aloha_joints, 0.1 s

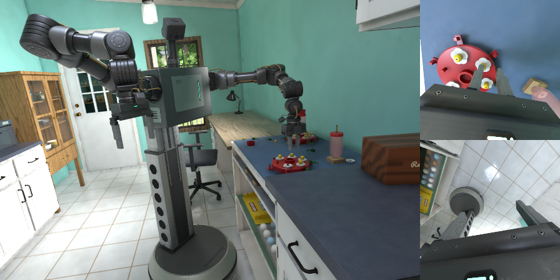R joints -2 120 8 135 -72 25 141, 316 -472 309, 0 0 -100, 0 -100 0, 110. L joints 92 29 -110 86 -72 3 109, 568 251 97, 0 0 -100, 63 78 1, 28. Torso joints 765. Base. Camera 970 -914 481, -61 75 -25, 79 60 -10
[1.612, 0.500, -1.916, 1.502, -1.250, 0.054, 1.896, 0.25, -0.036, 2.091, 0.145, 2.350, -1.252, 0.430, 2.468, 1.00, 0.765, 0.000, 0.000, 0.000]

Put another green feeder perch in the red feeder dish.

[1.637, 0.581, -1.957, 1.461, -1.230, 0.089, 1.807, 0.27, -0.041, 2.089, 0.145, 2.351, -1.249, 0.424, 2.470, 1.00, 0.767, 0.000, 0.000, 0.000]
